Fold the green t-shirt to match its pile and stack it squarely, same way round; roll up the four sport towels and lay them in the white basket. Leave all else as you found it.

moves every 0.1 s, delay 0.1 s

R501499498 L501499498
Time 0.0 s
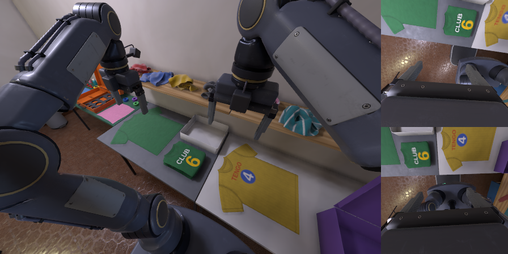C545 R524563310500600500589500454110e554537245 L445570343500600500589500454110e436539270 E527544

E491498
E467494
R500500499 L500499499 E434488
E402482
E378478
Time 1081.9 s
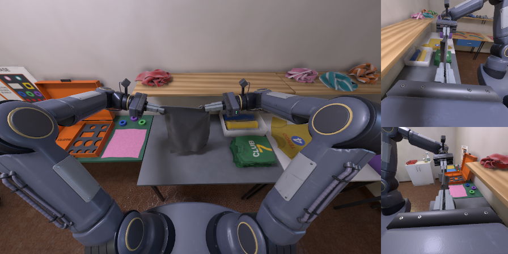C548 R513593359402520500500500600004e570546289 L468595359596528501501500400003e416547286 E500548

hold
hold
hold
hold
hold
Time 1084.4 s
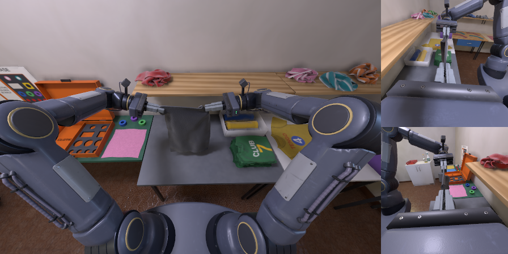C548 R513593359402520500500500600004e570546289 L468595359596528501501500400003e416547286 E500548

hold
hold
hold
hold
hold
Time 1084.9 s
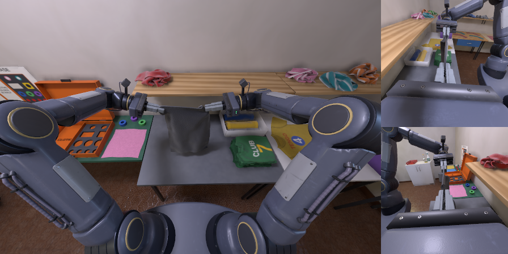C548 R513593359402520500500500600004e570546289 L468595359596528501501500400003e416547286 E500548

hold
hold
hold
hold
R504499493 L498499492
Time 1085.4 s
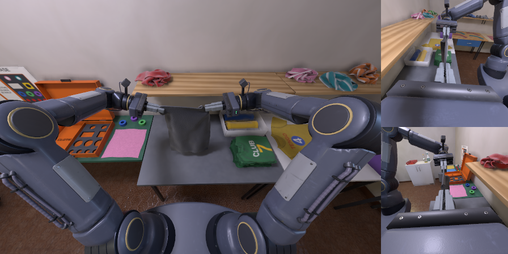C548 R513593359402520500500500600004e570546289 L468595359596528501501500400003e416547286 E500548

R504499485501500498500e498494488 L498499484
R503499475501499497500 L498498476500499500500
R502499469500498496500 L497499470500499501500
R503500467500498496500 L497499467501499501500
R503501467500498496500 L497500467500499501500
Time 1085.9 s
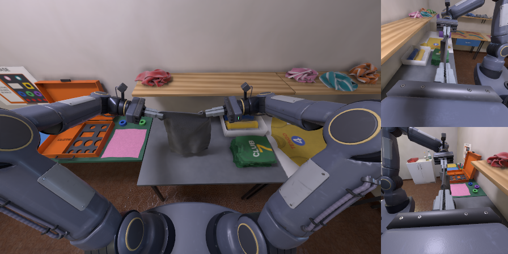C548 R512593347403523498498499600004e571542278 L467595346595530502502500400003e416542275 E500548

R502502467500499496500 L497502467500499501500
R502504468500500496500 L497504468500500501500
R502506468500500495500 L497506468500500501500
R502509469500499495500 L497508470500500501500
R502508474500499495500 L497508474500500501500
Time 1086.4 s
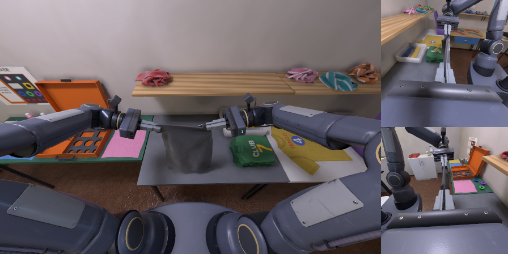C548 R512595332404528498498500600004e573539267 L467597332595532503503500400003e416540263 E500548

R503506482 L497506481500500501500
R503504490 L498503490
L498501496
L498500499
hold
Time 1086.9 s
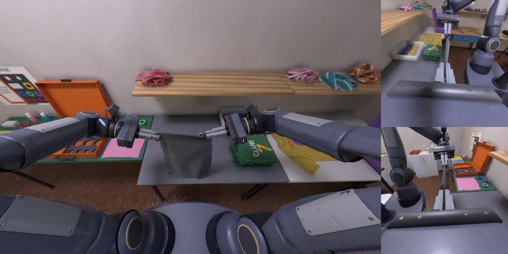C548 R511598325405531497497500600004e574539260 L466600325594533503503500400003e416539257 E500548

hold
hold
hold
hold
hold
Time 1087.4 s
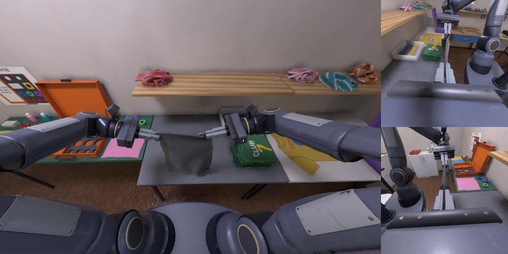C548 R511598325405531497497500600004e574539261 L466600325594533503503500400003e416539257 E500548

hold
hold
hold
R503504508500502497500 L498504508501499501500
R503510519500503496500 L497511520501497502500
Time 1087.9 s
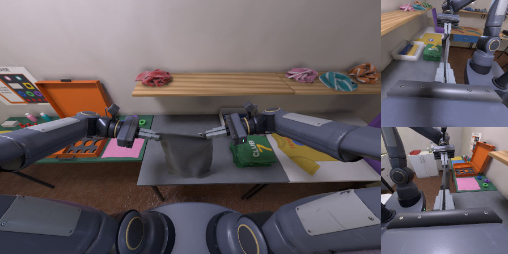C548 R511598327405532498498500600004e574539262 L466601327594534503504500400003e416539259 E500548

R503518531500505496500 L497519532500495503500
R503525540500507495500 L496525540500493504500
R502529541500507493500 L496529541500493505500
R502532540500508493500 L496532541500492505500
R503533539500509493500 L496534540499490505500e504510536
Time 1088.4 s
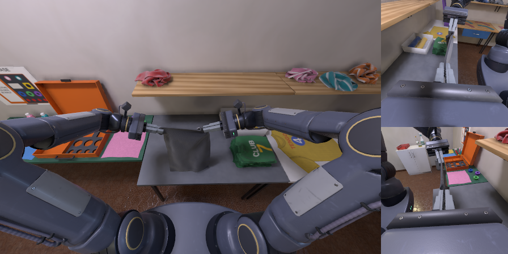C548 R511610344408538506507500600004e571541275 L466612344591541511512500401003e415542272 E500548

R503534539500510493500 L496535539499489506500
R504535539500511493500e489511531 L496536538499489506500
R504536537499511493500e488512530 L495536537499489506500
R503537537499511493500e489515530 L495537537499489506500
R504537537499511493500e490517530 L495538537499489506500
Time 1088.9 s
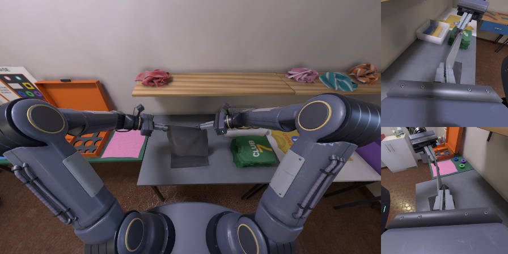C548 R510629364414547520523500597004e566547293 L465632365583550525529500404003e417548291 E500548

R504537536499510493500e489518529 L495538536499489505500
R504536536499510493500e488519528 L495537535498490505500
R505537537498510492500 L494538536498490506500
R505537537498510492500 L494538536498490506500
R505537536498510493500 L494539536498490506500
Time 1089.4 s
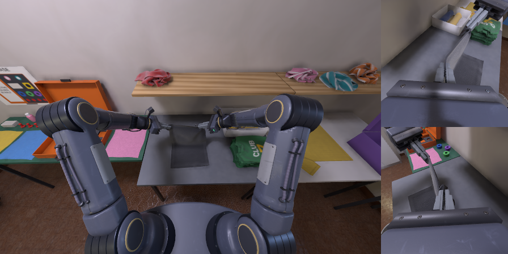C548 R510652385425557533540500592004e559560312 L465654386573559536545499411003e422562311 E500548

R506537535498510493500 L493538535498490506500
R506537536498510493500 L493538535498489505500
R506536536497510493500 L493537534498489505500
R506537536497510492500e476533522 L493539535497490506500
R506537536498510492500e474535520 L492539536497490506500
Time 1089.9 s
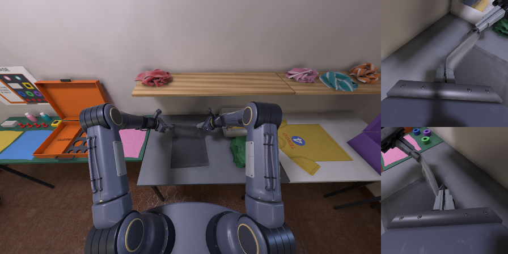C548 R509672404437566540554501584004e550577325 L464674405562566543558499419003e428579325 E500548

R506536536498509493500 L491539535498490506500
R507535534497509493500 L492537533498491505500
R507528528498507494500 L492530526498492505500
R507520520499505495500 L492521518498493504500
R508510510 L493511510
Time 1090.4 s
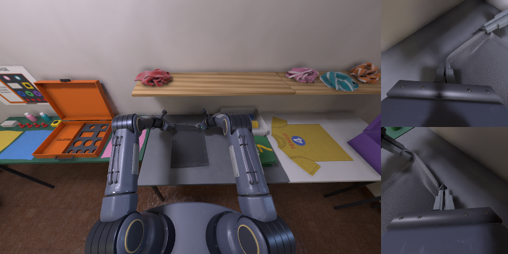C548 R509688419446573543563500578004e540596332 L464690420552572546567499426004e437597333 E500548

L492505503
R508498501500502498500
hold
hold
R507499500500501498510 L493501499500498502510
R507499499500501498508 L494501499500498502509
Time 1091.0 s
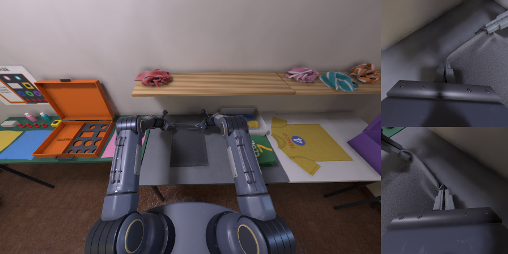C548 R509689421447573544564501577004e540598333 L464691422552572546568499427004e437598334 E500548

R507499499
R506499500 L494501499
hold
R500498499501500499508 L501500498500500500509
R500498499 Le506502501
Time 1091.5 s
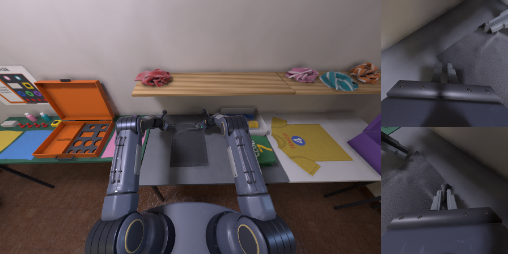C548 R510690421448573544565500576012e540597333 L462692422550573547569500428013e437598334 E500548

hold
hold
R500499499500500500515 L501499499500500500516
hold
R500498499
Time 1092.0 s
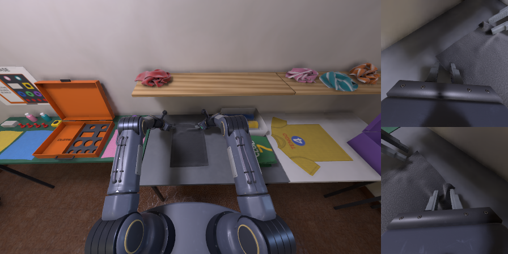C548 R510690421449573544564499576037e540597333 L462692422550573547569500427038e439599334 E500548

hold
hold
hold
R502489496 L497489496
R503479493500500501504 L495480493501501499503
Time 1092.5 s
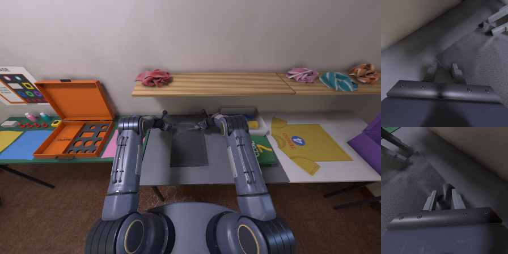C548 R511688420449574544565499576037e540595332 L462691421550573547569500427038e438597333 E500548

R503473488500496502500 L496475487501504499500
R501475484500492502505e505483494 L498476483500508499505
R500479480500488502500 L501479479501512499500
R498483478500485502500 L503484476501515499500
R498486476500484502500 L504485474501516498500
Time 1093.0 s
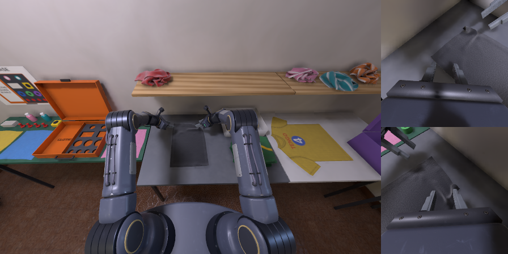C548 R511676412439571535551501586042e544585329 L461679412559571539555500417043e433586330 E500548

R497488474501483502504 L504486472500515498503
R497488472501483502500 L504488469500515499500
R498490470500483502500 L505489468501516499500
R498492469500484501500 L505491467501516499500
R498493468501484502503e502493497 L504492465501516499504e497491495
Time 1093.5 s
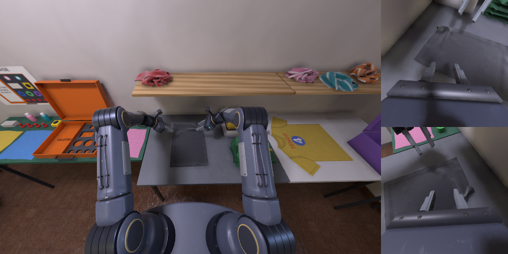C548 R510671399430569517525501597046e548581327 L463674398568569523532500405046e429581326 E500548

R498493467501483502500 L505494464501516498500e498493496
R499496466500484502500 L505496465500515498500
R500498466500487501500 L504499464500512499500
R501500466500492501500 L504500464500508500500
R501503465500496501500 L504505464500504500500
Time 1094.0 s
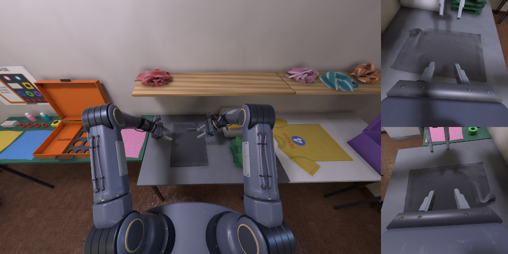C548 R509669381426567499499500600049e550576325 L465672379574567506507500400050e427575323 E500548

R503508463 L504510463
R503511461 L504515461e494495495
R503514459e505491494 L505518459e494498497
R503517458 L505521459e490502498
R503518459 L504524460e489507501
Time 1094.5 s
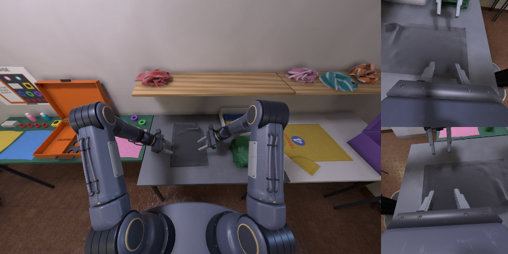C548 R510676358425567497497500600049e555569320 L468681356574567504505501400050e422571319 E500548

R503515466 L504521466
R503511475 L503515475
R502506486 L501507487
L500502495
hold
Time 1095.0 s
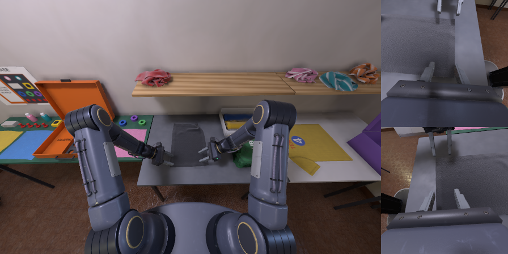C548 R511681347426567497497500600049e559569320 L469688345574567504505500400050e418574319 E500548

hold
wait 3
R500500500
hold
hold
hold
